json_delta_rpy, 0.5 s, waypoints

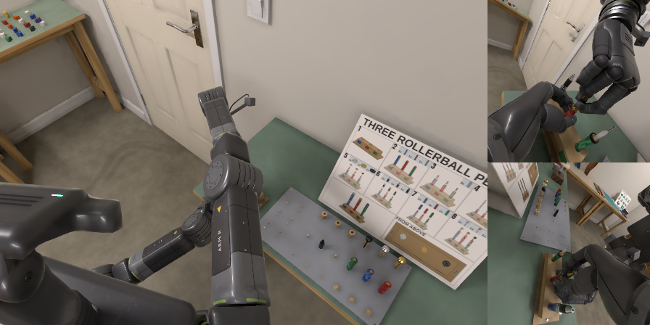R 539 -47 102, 0 0 -100, -75 -66 0, 4, tips 15 36 124, 23 55 125, 6 56 125, -10 43 56, -22 41 51. L 536 -46 59, 73 -61 -32, -64 -77 0, 10, tips 15 -35 125, 24 -59 125, 6 -60 126, -10 -43 56, -22 -42 51. Base. Camera 17 -259 868, 57 21 -79, 29 -96 -5

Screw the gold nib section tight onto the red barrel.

{"right": {"position": {"x": 0.0, "y": 0.5, "z": -1.8}, "rotation": {"roll": -0.2, "pitch": 0.5, "yaw": 18.3}, "grip": 0.11, "thumb": {"thumb_x": -0.1, "thumb_y": -2.6, "thumb_z": 0.4}, "index": {"index_x": 0.3, "index_y": 3.1, "index_z": 0.4}, "middle": {"middle_x": 0.0, "middle_y": 3.6, "middle_z": 0.1}, "ring": {"ring_x": -0.3, "ring_y": -0.5, "ring_z": -0.6}, "little": {"little_x": 0.8, "little_y": -1.0, "little_z": 1.4}}, "left": {"position": {"x": 0.1, "y": 0.0, "z": 0.0}, "rotation": {"roll": -0.1, "pitch": -0.1, "yaw": -0.5}, "grip": 0.00, "thumb": {"thumb_x": 1.1, "thumb_y": -12.7, "thumb_z": -3.5}, "index": {"index_x": -0.7, "index_y": 6.7, "index_z": -1.5}, "middle": {"middle_x": -0.7, "middle_y": 6.9, "middle_z": -3.1}, "ring": {"ring_x": -0.2, "ring_y": -0.3, "ring_z": -0.1}, "little": {"little_x": 0.4, "little_y": 0.0, "little_z": -0.1}}, "base": {"forward": -0.1, "left": -0.1, "turn_left": 0.0}}
